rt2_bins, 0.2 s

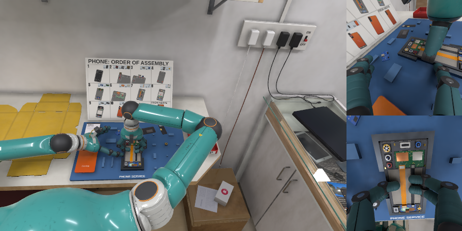R 457 -206 16, 0 -2 -100, -9 -100 2, 16, tips 0 -17 129, 12 16 131, -12 16 130. L 501 -126 37, 42 -76 -49, -91 -39 -17, 126, tips 0 73 146, 12 -74 147, -12 -74 147. Base. Camera -247 -166 849, 73 -21 -65, -19 -98 11

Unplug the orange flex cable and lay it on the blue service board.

0 128 128 127 128 128 128 227 128 129 128 128 126 128 128 126 128 128 128 128 128 128 128 0 128 128 128 128 128 128 128 128 128 128 128 128
